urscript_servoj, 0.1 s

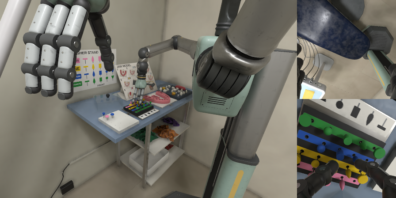R joints 105 61 -117 117 -70 4 51, 446 -294 88, -1 11 -99, -6 99 11, 23, tips 0 -21 145, 23 97 134, 0 20 147, -23 101 131. L joints 16 147 -3 112 -83 57 -165, 319 459 458, 0 0 -100, 0 -100 0, 126, tips 0 76 145, 23 -74 147, 0 -74 147, -23 -74 147. Torso joints 773. Base. Camera 164 676 520, 21 -90 -39, -97 -25 7
servoj([1.8336, 1.0615, -2.0439, 2.0418, -1.2164, 0.0782, 0.8897]) # right
rq_move(208) # right
set_thumb([0.000, -0.021, 0.145]) # right
set_index([0.023, 0.097, 0.134]) # right
set_middle([0.000, 0.020, 0.147]) # right
set_ring([-0.023, 0.101, 0.131]) # right
servoj([0.2846, 2.5590, -0.0446, 1.9538, -1.4571, 0.9971, -2.8739]) # left
rq_move(0) # left
set_thumb([0.000, 0.076, 0.145]) # left
set_index([0.023, -0.074, 0.147]) # left
set_middle([0.000, -0.074, 0.147]) # left
set_ring([-0.023, -0.074, 0.147]) # left
set_torso([0.773])
set_base([0.000, 0.000, 0.0000])

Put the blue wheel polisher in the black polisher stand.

servoj([1.8304, 0.9095, -2.0357, 1.9769, -1.2007, 0.1100, 0.9767]) # right
set_thumb([0.000, -0.022, 0.145]) # right
set_index([0.023, 0.103, 0.129]) # right
set_middle([0.000, 0.019, 0.147]) # right
set_ring([-0.023, 0.103, 0.128]) # right
servoj([0.2808, 2.5570, -0.0441, 1.9525, -1.4550, 0.9951, -2.8718]) # left
set_base([0.000, 0.000, 0.0001])
